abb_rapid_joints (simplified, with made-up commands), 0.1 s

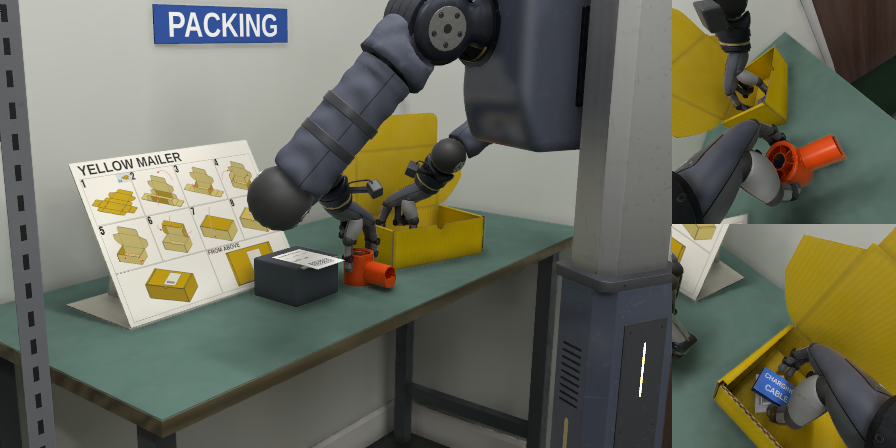R joints 79 16 -123 88 29 -38 92, 531 8 44, -3 8 -100, 91 41 0, 51, tips 16 14 125, 24 80 126, 6 80 126, -10 41 65, -22 39 59. L joints 8 42 -34 110 53 -57 -25, 416 159 44, 0 0 -100, -52 85 0, 53, tips 15 -12 125, 24 -80 125, 6 -80 125, -10 -40 60, -21 -40 54. Torso joints 758. Base. Camera -951 845 486, 88 -41 -23, -42 -91 0
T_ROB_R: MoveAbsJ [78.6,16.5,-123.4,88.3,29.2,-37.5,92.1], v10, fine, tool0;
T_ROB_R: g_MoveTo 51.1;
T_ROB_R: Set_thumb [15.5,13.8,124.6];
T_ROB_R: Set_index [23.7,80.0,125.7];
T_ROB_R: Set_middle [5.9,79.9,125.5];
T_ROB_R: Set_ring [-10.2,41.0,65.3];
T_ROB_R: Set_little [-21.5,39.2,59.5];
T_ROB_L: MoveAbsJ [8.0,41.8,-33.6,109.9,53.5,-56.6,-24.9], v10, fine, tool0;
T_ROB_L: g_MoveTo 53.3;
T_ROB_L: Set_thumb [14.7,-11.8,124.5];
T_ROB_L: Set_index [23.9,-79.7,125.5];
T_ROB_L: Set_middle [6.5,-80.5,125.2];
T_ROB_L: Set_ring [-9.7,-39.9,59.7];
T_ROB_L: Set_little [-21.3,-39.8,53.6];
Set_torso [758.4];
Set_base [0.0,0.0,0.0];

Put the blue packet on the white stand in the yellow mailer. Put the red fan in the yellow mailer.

T_ROB_R: MoveAbsJ [83.9,17.4,-124.0,92.8,33.3,-38.9,91.6], v300, fine, tool0;
T_ROB_R: g_MoveTo 51.3;
T_ROB_R: Set_thumb [15.6,13.8,124.6];
T_ROB_R: Set_index [23.7,80.2,125.7];
T_ROB_R: Set_middle [5.7,80.3,125.5];
T_ROB_R: Set_ring [-10.2,39.9,65.8];
T_ROB_R: Set_little [-21.4,39.5,59.6];
T_ROB_L: MoveAbsJ [7.9,41.7,-33.6,109.8,53.5,-56.5,-25.0], v20, fine, tool0;
T_ROB_L: g_MoveTo 38.6;
T_ROB_L: Set_thumb [15.8,-30.0,122.5];
T_ROB_L: Set_index [22.8,-69.3,124.5];
T_ROB_L: Set_middle [6.5,-71.0,123.3];
T_ROB_L: Set_ring [-9.8,-41.0,57.5];
T_ROB_L: Set_little [-21.2,-41.1,52.2];
Set_torso [759.5];
